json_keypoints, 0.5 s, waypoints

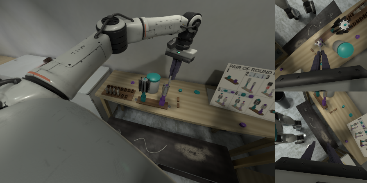R 443 -263 328, 9 28 -96, 95 -32 0, 51. L 607 164 242, -1 0 -100, 14 99 0, 6. Base. Head 38 46. Camera 134 49 577, 55 43 -72, 61 -79 0
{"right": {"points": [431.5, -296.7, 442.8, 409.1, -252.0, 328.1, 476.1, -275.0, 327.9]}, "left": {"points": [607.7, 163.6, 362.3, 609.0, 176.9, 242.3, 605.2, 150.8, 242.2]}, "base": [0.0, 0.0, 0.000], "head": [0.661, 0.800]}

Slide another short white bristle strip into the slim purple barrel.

{"right": {"points": [431.5, -296.7, 443.0, 409.2, -252.0, 328.3, 476.2, -275.0, 328.2]}, "left": {"points": [607.1, 164.5, 343.4, 608.5, 174.1, 223.3, 605.7, 153.8, 223.4]}, "head": [0.659, 0.800]}
